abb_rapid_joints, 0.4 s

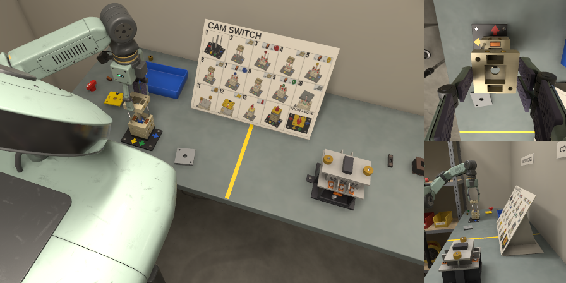R joints -85 110 64 121 59 100 -133, 562 111 174, 0 0 -100, 100 0 0, 57. Torso joints 581. Base. Camera -18 -299 885, 57 17 -80, 32 -95 2
MoveAbsJ [-85.4,110.4,64.0,120.9,58.9,100.0,-132.9], vmax, fine, tool0;
g_MoveTo 57.5;
Set_torso [580.7];
Set_base [0.0,0.0,0.0];

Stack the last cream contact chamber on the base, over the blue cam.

MoveAbsJ [-85.6,109.7,65.2,121.8,60.0,99.1,-132.9], vmax, fine, tool0;
g_MoveTo 53.5;
Set_base [-0.1,0.0,0.0];
